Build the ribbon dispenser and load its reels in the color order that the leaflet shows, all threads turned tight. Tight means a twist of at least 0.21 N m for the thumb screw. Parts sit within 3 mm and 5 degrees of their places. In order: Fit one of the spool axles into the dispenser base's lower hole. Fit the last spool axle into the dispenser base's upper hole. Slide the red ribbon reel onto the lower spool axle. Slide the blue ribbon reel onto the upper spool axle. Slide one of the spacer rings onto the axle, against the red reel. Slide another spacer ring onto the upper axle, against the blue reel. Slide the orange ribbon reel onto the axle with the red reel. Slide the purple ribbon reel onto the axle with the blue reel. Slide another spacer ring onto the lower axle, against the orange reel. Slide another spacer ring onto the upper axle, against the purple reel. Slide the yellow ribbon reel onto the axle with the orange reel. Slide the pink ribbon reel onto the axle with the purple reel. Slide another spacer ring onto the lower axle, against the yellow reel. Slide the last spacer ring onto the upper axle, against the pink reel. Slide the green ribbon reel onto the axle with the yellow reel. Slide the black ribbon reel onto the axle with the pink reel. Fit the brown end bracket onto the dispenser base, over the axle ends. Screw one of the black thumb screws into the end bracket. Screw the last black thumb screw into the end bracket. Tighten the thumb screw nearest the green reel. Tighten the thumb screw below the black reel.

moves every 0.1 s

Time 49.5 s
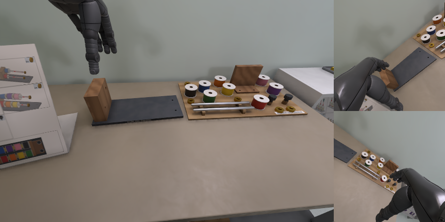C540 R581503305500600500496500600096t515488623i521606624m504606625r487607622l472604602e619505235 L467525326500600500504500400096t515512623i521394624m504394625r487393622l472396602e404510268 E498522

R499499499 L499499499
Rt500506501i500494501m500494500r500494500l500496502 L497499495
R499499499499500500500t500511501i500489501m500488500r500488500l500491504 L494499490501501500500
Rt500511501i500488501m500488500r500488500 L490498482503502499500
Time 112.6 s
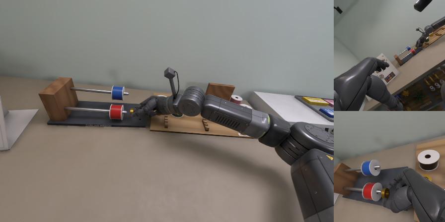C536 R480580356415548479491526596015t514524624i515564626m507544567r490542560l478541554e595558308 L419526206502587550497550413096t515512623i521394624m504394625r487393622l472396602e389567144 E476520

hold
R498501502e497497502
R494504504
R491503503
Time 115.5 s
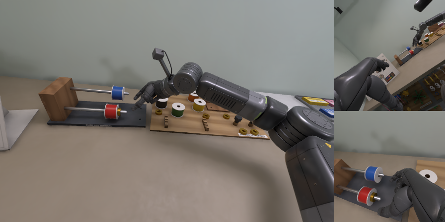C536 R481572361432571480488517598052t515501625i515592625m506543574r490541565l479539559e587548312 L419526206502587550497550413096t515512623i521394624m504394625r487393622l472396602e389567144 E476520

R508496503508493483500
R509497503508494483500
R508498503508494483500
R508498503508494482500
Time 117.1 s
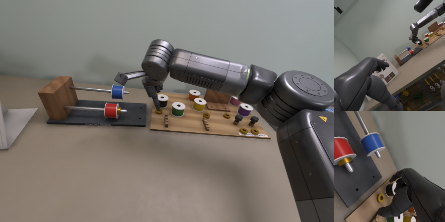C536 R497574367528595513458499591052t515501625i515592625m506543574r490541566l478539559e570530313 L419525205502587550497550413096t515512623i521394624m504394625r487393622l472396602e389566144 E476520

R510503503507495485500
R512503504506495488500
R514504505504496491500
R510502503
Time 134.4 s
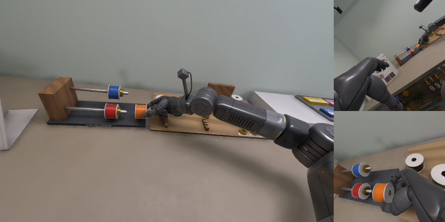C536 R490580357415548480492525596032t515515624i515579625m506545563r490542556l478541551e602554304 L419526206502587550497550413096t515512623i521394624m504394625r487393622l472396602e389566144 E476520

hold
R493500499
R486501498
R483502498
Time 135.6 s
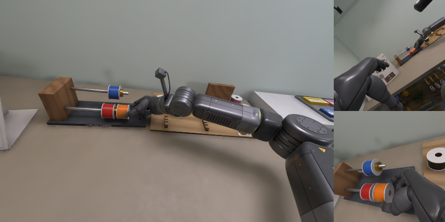C536 R473581356415548480492526596032t515514624i515579625m506545563r490542556l478541551e589554311 L419526206502587550497550413096t515512623i521394624m504394625r487393622l472396602e389566144 E476520

R484498498
R491499499
hold
hold
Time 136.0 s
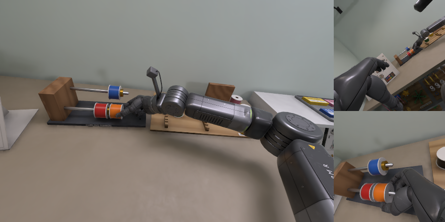C536 R468581355415548480492526596032t515514624i515579625m506545563r490542556l478541551e585554313 L419526206502587550497550413096t515512623i521394624m504394625r487393622l472396602e389566144 E476520

hold
hold
R501499499500499500500t500509499i501491499r500501500
Rt500503500i500497500
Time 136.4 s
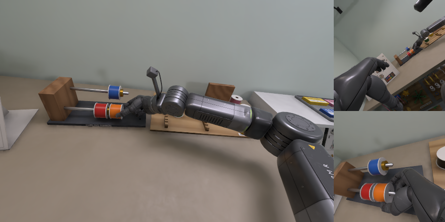C536 R468581355415548480492526596032t515514624i515579625m506545563r490542556l478541551e585554313 L419526206502587550497550413096t515512623i521394624m504394625r487393622l472396602e389566144 E476520

R501498500t500499500i500501500r500499500
Rt500499500i500501500r500499500
Rt500498500i500502500
R502499499t500498500i500502500
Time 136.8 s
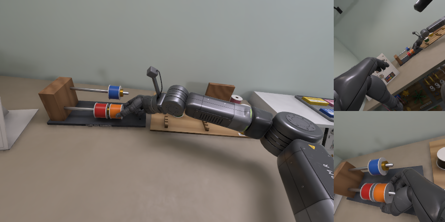C536 R468581355415548479491526596035t515512624i515581625m506545563r490542556l478541551e585554313 L419526206502587550497550413096t515512623i521394624m504394625r487393622l472396602e389566144 E476520

R507497500t500495500i500505500m500499502r500500501l500499501e505496498
R514496501500501500500t500490500i500510500m500499505r500498503l501498503e511495496
R523493501t500486500i500514500m500498507r500499506l501498505
R531492502t500488500i500512500m500499507r500499504
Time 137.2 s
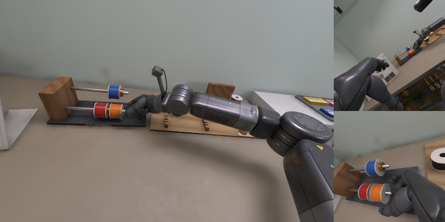C536 R473579356415548480492526596050t515502625i515592626m506544568r491540560l479539554e589553311 L419526206502587550497550413096t515512623i521394624m504394625r487393622l472396602e389566144 E476520

R541487504500500499500m500500506
R548485504500500497500r500500502l500500502
R552482506499501492500
R552481509499502488500r500500502l500500502e523486484
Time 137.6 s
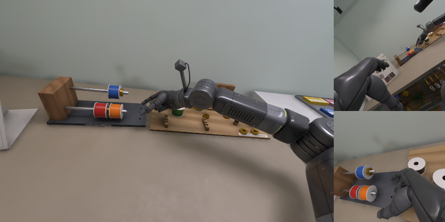C536 R491574358417553481495526596060t514495624i515598625m506544574r491540563l479539557e601551304 L419526206502587550497550413096t515512623i521394624m504394625r487393622l472396602e388566144 E476520

R549484511498503484500r500500502l500500502e514483489
R545489510498503481500r500500502
R543492510498503480500
R542494511498503480500r500500501
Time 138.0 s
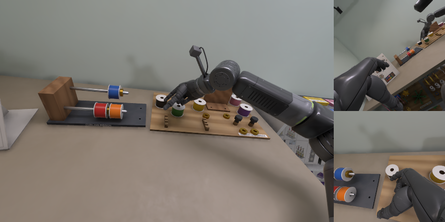C536 R511570362432571483506529596060t515495624i515598625m506544574r491540565l478539559e606545300 L419526206502587550497550413096t515512623i521394624m504394625r487393622l472396602e388566144 E476520

R541495511498503480500
R541496511498504480500
R540497511499504480500e496488501
R540497512499504480500e495487501
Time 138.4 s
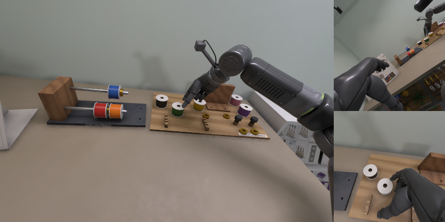C536 R529569367452586483518528594060t515495624i515598625m506544574r491540566l478539559e605541300 L419526206502587550497550413096t515512623i521394624m504394625r487393622l472396602e388566144 E476520

R541497511498504479500e494488502
R541498511498504480500e493490503
R541499511498503480500
R540498511499503480500
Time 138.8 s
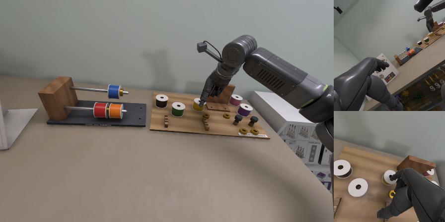C536 R547569371477596482530524592060t515495624i515598625m506544574r491540566l478539559e603537301 L419526206502587550497550413096t515512623i521394624m504394625r487393622l472396602e388566144 E476520

R540499511499504479500
R540500511499504480500
R540501511498504480500
R541501511498504480500e492493502
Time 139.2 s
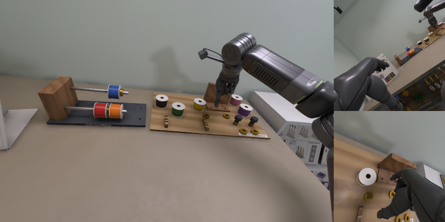C536 R565570376504598480541517590060t515495624i515598625m506544574r491540566l478539559e600535302 L419526206502587550497550413096t515512623i521394624m504394625r487393622l472396602e388566144 E476520

R540501511498503480500
R541502511499503480500
R544505511499503481500
R546506512499503482500
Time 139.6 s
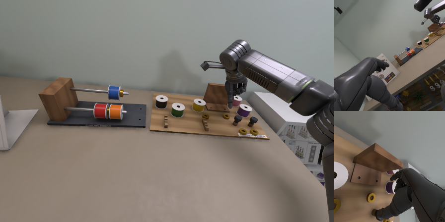C536 R583571381530593477548506587060t515495624i515598625m506544574r491540566l478539559e598535304 L419526206502587550497550413096t515512623i521394624m504394625r487393622l472396602e389567144 E476520

R546505512499503486500
R542505511500502491500e502502500
R533503508500501495500
R525502506
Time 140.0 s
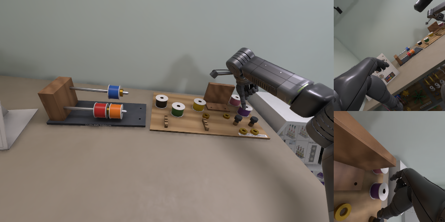C536 R601573385542587474552501585060t515495624i515598625m506544574r491540566l478539559e598536304 L419526206502587550497550413096t515512623i521394624m504394625r487393622l472396602e388566144 E476520

R513500503
R505500500
hold
R500499499
hold
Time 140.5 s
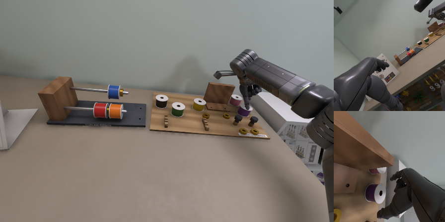C536 R604574386543587474552500586060t515495624i515598625m506544574r491540566l478539559e599536304 L419526206502587550497550413096t515512623i521394624m504394625r487393622l472396602e388566144 E476520

hold
hold
R499498498
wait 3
R501505499t501505500i500494500
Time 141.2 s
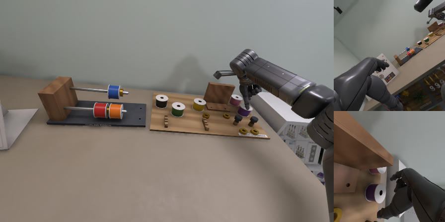C536 R604574386543587474552500586060t515495624i515598625m506544574r491540566l478539559e599536303 L419526206502587550497550413096t515512623i521394624m504394625r487393622l472396602e388566144 E476520

R500511498t501511500i500489500
R500514498t500511500i500489500
R500513498t500511500i500489500
R500510498t500511500i500489500
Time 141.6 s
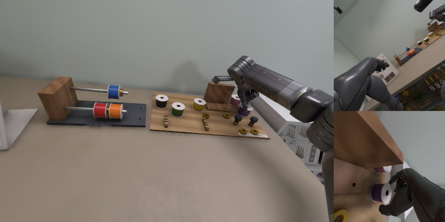C536 R604580385543587474552500586039t515509625i515583626m506544574r491540566l478539559e600538303 L419526206502587550497550413096t515512623i521394624m504394625r487393622l472396602e388566144 E476520

R500507498t500511500i500490500
R500503499t500503500i500497500
Rt501505499i501494499m500500498r499501498l501500499
R501500499t501509499i501489499m500500497r500500497l501500497
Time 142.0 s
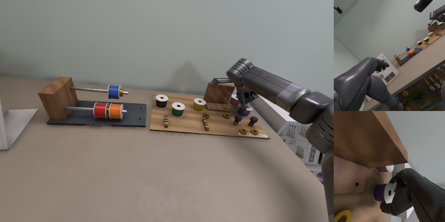C536 R604581386543587474552500586033t515513624i515579625m506544573r490541564l479539558e600539303 L419526206502587550497550413096t515512623i521394624m504394625r487393622l472396602e388566144 E476520

R501498499i501490499m500500497r500500497
R501492499t501512499i501488499m500500497r500500497l501500497
R500484499t501513499m500500497r500500497
R494475499m500500497r500500497l500501498
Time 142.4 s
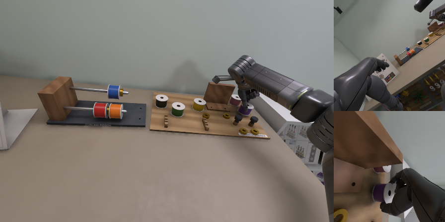C536 R604577385542587474552500586032t515513624i515578625m506544569r490540561l479539555e600538303 L419526206502587550497550413096t515512623i521394624m504394625r487393622l472396602e388566144 E476520

R488471498500500501500m500500497r500500497l500500498
R477472497500499504500e491485503
R467475495500499507500i501488498m500500497r500501498l500501498
R459478494500499512500
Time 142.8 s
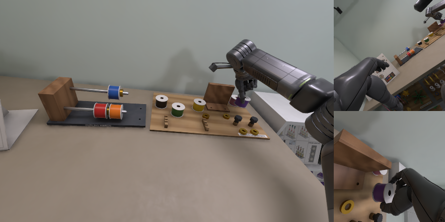C536 R593567384537590475551504586032t515514624i515578625m506544565r491541558l479540552e596534304 L419526206502587550497550413096t515512623i521394624m504394625r487393622l472396602e388566144 E476520

R456482494499499517500
R457485495499499519500m500501498r499501499l500501499
R459488495499500520500
R461491495499499520500e494496501
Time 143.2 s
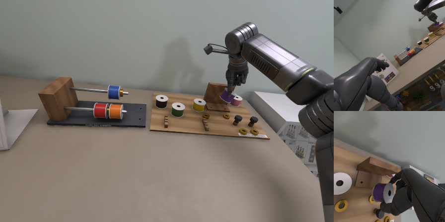C536 R574562383512596474547518587033t515514625i515578625m506545563r490542557l478541551e592531306 L419526206502587550497550413096t515512623i521394624m504394625r487393622l472396602e389566144 E476520

R461493495499499521500r500501499e496498501
R460494495499499521500e497500501
R460495495499499520500
R460496494499499520500
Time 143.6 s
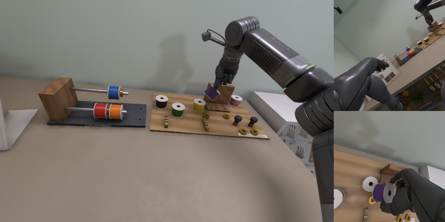C536 R556560381484595473538531587033t515514625i515578625m506545563r490542556l478541551e591531307 L419526206502587550497550413096t515512623i521394624m504394625r487393622l472396602e389567144 E476520

R460498494499499521500
R461498495499499521500
R461499495500499521500
R461500495500499520500e504509500
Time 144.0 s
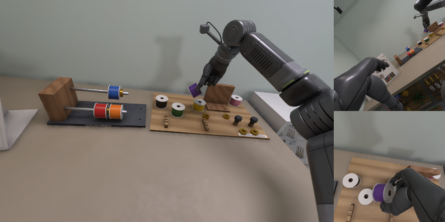C536 R538560379458586472526541587033t515514625i515578625m506545563r490542556l478541551e591535307 L419526206502587550497550413096t515512623i521394624m504394625r487393622l472396602e389567144 E476520

R460500495499499520500
R459500495499499520500
R460502495499499521500
R461503495499500521500
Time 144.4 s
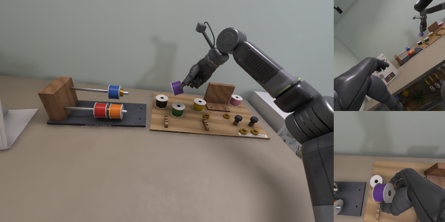C536 R520560377436570470512548587033t515514625i515578625m506545563r490542556l478541551e592540308 L419526206502587550497550413096t515512623i521394624m504394625r487393622l472396602e389566144 E476520

R460504495499500521500
R456506495500499520500e498516503
R454510494500499519500e496517504
R455514494500499515500e492517505
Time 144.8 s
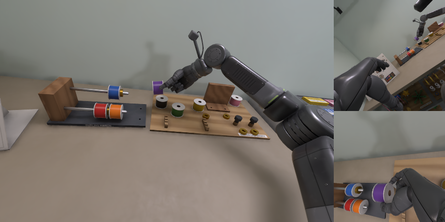C536 R501563375420550468497550587033t515514625i515578625m506545563r490542556l478541551e591546310 L419526206502587550497550413096t515512623i521394624m504394625r487393622l472396602e389566144 E476520

R460519495500500511500e490517506
R470517496500500506500
R480516497500500503500
R489508498
